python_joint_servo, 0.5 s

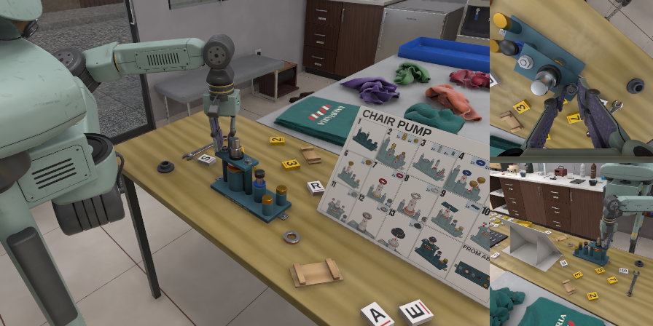R joints -72 111 72 118 63 95 97, 612 52 136, 0 0 -100, -54 84 0, 22. Torso joints 578. Base. Camera 83 -575 598, 58 61 -54, 71 -70 -2
arm.servo_j([-1.262, 1.938, 1.259, 2.058, 1.100, 1.656, 1.693])
arm.gripper.move(0.022)
torso.move(0.578)
base.move(0.000, 0.000, 0.000)

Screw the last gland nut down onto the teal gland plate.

arm.servo_j([-1.266, 1.949, 1.265, 2.058, 1.093, 1.646, 0.614])
